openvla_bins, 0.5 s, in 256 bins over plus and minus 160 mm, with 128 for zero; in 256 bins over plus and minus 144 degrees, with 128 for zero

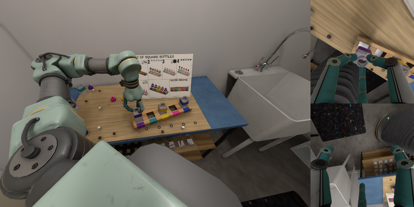R 521 221 176, 0 68 73, -84 -39 37, 142, tips 0 -82 147, 71 41 147, -71 41 147. L -100 27 545, -1 71 70, 26 -68 69, 27, tips 0 20 146, 19 -11 147, -20 -11 146. Base. Head 32 47. Camera 558, 0 -68 -73

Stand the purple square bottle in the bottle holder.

128 128 128 128 128 128 255 128 128 128 128 128 128 128 128 128 128 135 135 128 128 128 22 128 128 128 128 128 128 128 128 128 128 128 128 128 128
